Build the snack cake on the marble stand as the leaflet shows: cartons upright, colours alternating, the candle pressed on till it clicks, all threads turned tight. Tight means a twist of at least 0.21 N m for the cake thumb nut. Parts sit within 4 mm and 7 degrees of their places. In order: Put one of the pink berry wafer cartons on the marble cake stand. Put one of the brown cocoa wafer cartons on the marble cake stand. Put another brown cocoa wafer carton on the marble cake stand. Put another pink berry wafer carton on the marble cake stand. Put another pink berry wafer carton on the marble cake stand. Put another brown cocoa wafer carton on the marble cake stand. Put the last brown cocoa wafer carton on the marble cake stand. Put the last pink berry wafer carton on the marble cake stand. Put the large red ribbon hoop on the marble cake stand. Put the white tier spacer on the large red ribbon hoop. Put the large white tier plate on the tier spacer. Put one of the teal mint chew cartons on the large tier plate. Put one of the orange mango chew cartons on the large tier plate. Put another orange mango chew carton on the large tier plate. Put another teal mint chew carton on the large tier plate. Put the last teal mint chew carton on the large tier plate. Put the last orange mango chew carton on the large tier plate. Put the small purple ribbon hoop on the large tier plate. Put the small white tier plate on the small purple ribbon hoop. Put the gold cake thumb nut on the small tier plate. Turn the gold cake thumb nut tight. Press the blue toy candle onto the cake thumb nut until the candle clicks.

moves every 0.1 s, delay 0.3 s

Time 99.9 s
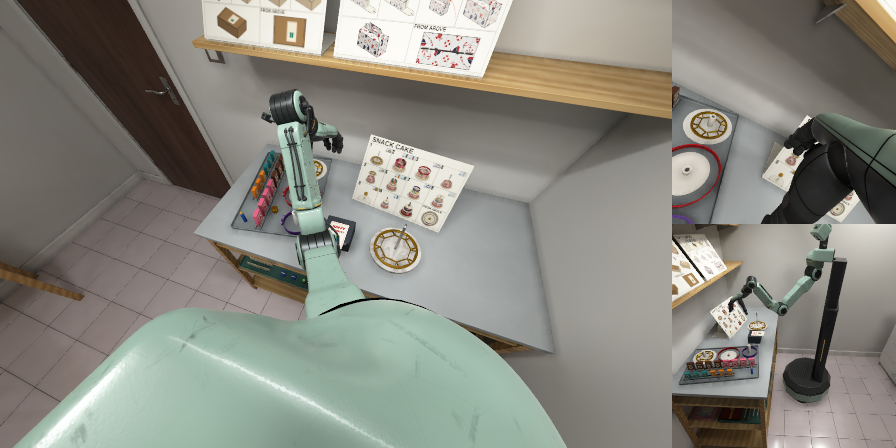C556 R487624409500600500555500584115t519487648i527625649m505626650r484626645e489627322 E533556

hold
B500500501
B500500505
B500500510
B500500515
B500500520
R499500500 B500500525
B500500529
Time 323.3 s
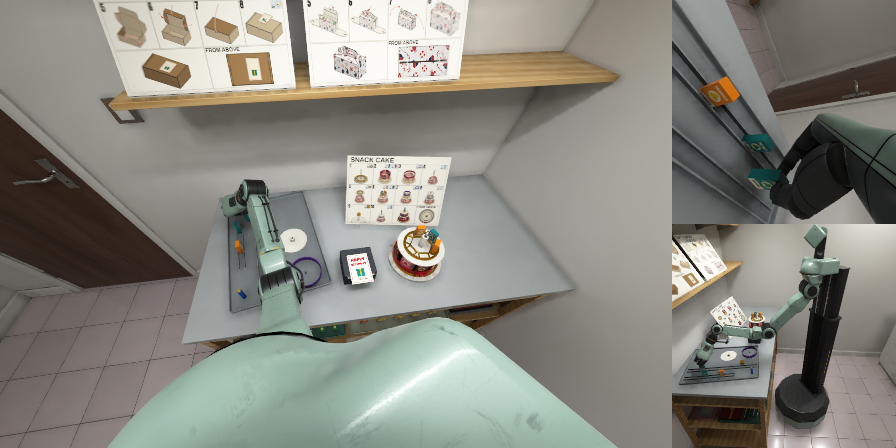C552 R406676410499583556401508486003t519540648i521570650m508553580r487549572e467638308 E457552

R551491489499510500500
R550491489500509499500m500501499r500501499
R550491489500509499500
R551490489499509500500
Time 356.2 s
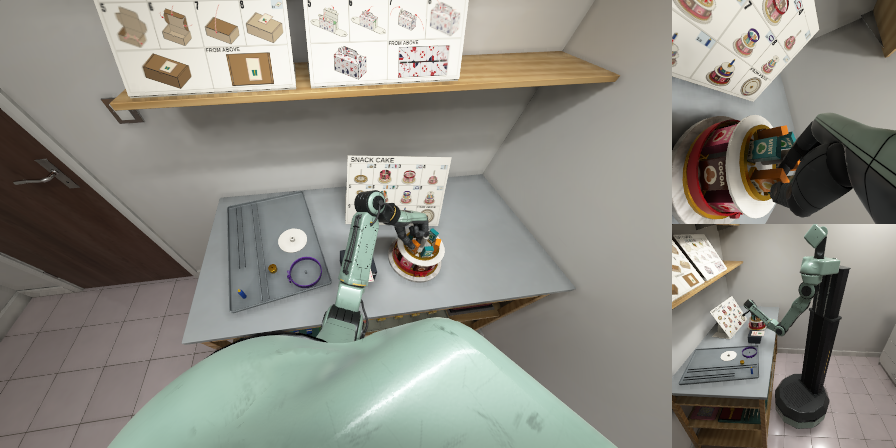C552 R570662363538584460582490556002t519542648i521572650m509554576r487551568e505652291 E457552

Rt499500500i500501500
Rt500499500
Ri500501500
Rt501499500i500501500
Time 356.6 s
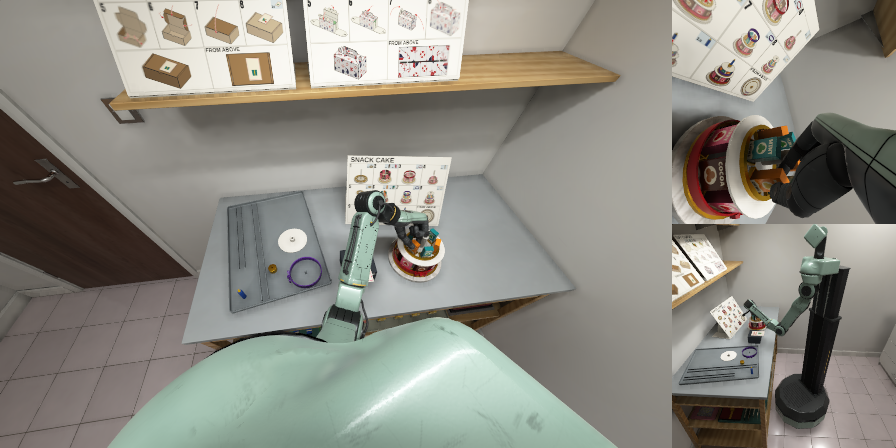C552 R570662363538584460582490556003t519541648i521572650m509554576r487551568e505652291 E457552

Rt500498500i499502500
hold
Rt500498500i500501500m500500502r500499502
Rt500498500i500501500m500498505r500499506
Rm499499509r500497508
Rm499500506r500498508
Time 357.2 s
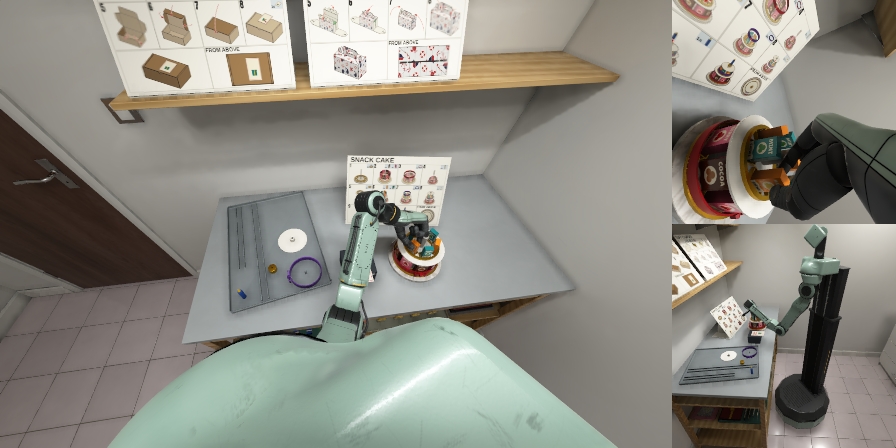C552 R570662363537584460582490556008t519538648i521575650m509554576r487551568e505652291 E457552

Rm500500503r500499506
Rm500500503
hold
Rm500500503
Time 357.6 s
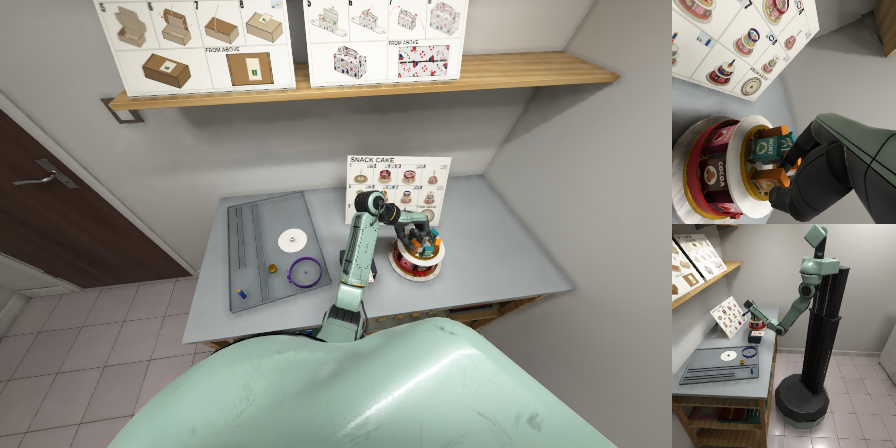C552 R570662363537584460582490556009t519536648i521576650m508553584r487548577e505652291 E457552

R499500499m500500503
hold
Rm500500502
hold
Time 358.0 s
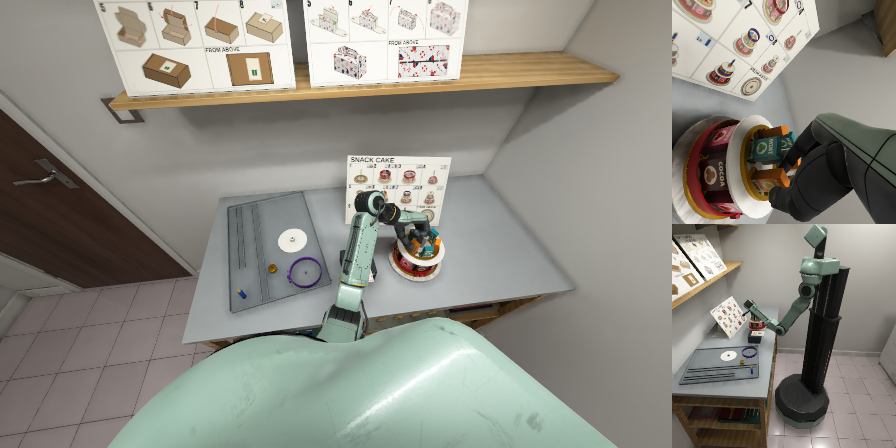C552 R570662363537584460582490556009t519536648i521576650m508552587r487548579e505652291 E457552

hold
R500498500
R500493500e500494500
R500487500e500487500
R500482500e500481500
R500477500e500479501
